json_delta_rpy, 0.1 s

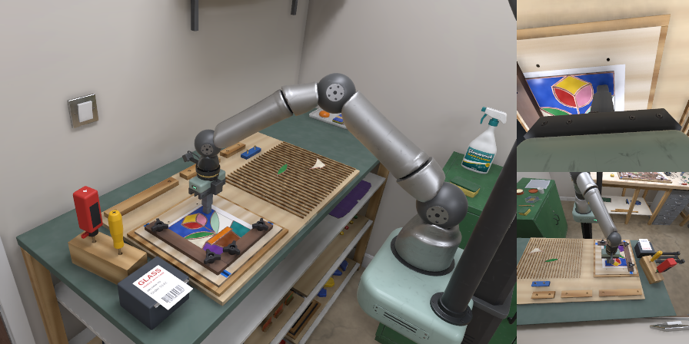R 621 213 51, 0 0 -100, 2 -100 0, 0. Base. Camera -21 929 762, 47 -72 -51, -80 -59 8

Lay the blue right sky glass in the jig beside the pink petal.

{"arm": {"position": {"x": -0.4, "y": -0.7, "z": 8.0}}}
